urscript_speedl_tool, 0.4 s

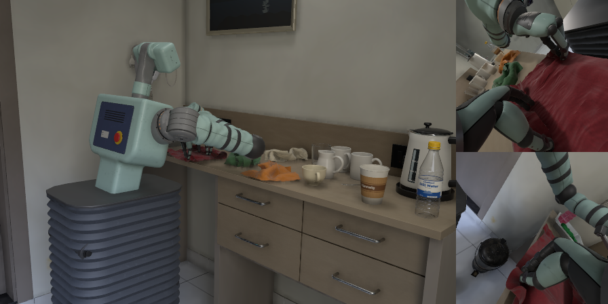R -175 401 1867, -2 100 2, -67 -3 74, 0, tips 13 28 105, 18 37 104, 6 39 106. L -108 403 1995, 0 100 1, -60 -1 80, 61, tips 13 -2 105, 18 -77 105, 3 -76 105. Base. Camera 1259, 0 20 98, 100 -2 0

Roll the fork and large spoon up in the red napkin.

speedl(in_tool([0.000, 0.000, 0.000, 0.00, 0.00, 0.00]), a=5) # right
rq_move(255) # right
set_thumb([0.000, 0.000, 0.000]) # right
set_index([0.000, 0.000, 0.000]) # right
set_middle([0.000, 0.000, 0.000]) # right
speedl(in_tool([0.044, 0.012, -0.020, 0.00, 0.00, -0.05]), a=5) # left
rq_move(163) # left
set_thumb([0.003, -0.045, -0.005]) # left
set_index([0.000, 0.035, -0.002]) # left
set_middle([0.000, 0.024, -0.003]) # left
set_base([0.000, 0.000, 0.000])
